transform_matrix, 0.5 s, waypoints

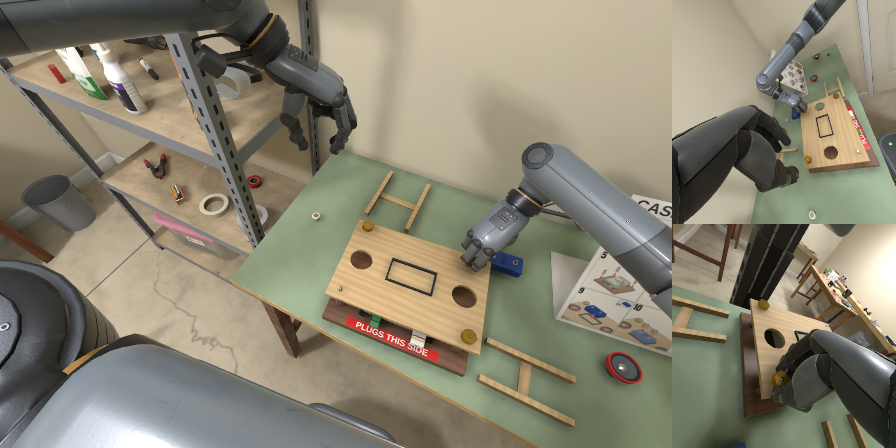R 532 -158 928, -1 -1 -100, -76 65 0, 16, tips 16 30 123, 25 64 125, 6 60 123, -13 40 63. L 471 179 1197, -1 0 -100, -34 94 0, 32, tips 17 -22 123, 26 -71 125, 6 -71 125, -13 -40 66. Base. Camera 121 26 1493, 56 20 -80, 34 -94 0
right matrix: -0.647 -0.762 -0.012 0.532 -0.762 0.647 -0.014 -0.158 0.018 0.000 -1.000 0.928; gripper: 0.016; thumb: 0.016 0.030 0.123; index: 0.025 0.064 0.125; middle: 0.006 0.060 0.123; ring: -0.013 0.040 0.063
left matrix: -0.941 -0.339 -0.006 0.471 -0.339 0.941 0.001 0.179 0.005 0.003 -1.000 1.197; gripper: 0.032; thumb: 0.017 -0.022 0.123; index: 0.026 -0.071 0.125; middle: 0.006 -0.071 0.125; ring: -0.013 -0.040 0.066
base: 0.000 0.000 0.000

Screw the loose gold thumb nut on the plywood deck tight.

right matrix: -0.978 0.208 -0.011 0.532 0.208 0.978 -0.015 -0.158 0.008 -0.017 -1.000 0.927; gripper: 0.001; thumb: 0.019 0.048 0.117; index: 0.024 0.051 0.121; middle: 0.006 0.054 0.121; ring: -0.013 0.041 0.058
left matrix: -0.941 -0.339 -0.005 0.470 -0.339 0.941 0.002 0.178 0.004 0.004 -1.000 1.198; gripper: 0.033; middle: 0.006 -0.071 0.124
base: 0.000 0.000 -0.001
